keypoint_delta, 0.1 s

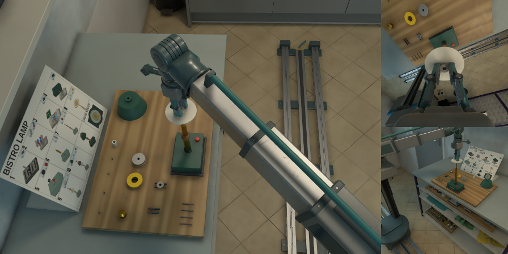R -103 896 626, 1 100 0, 47 0 88, 19. Base. Camera 1218, -7 85 53, 100 8 0

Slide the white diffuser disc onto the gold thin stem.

R500506500505500508495500492 B500500500
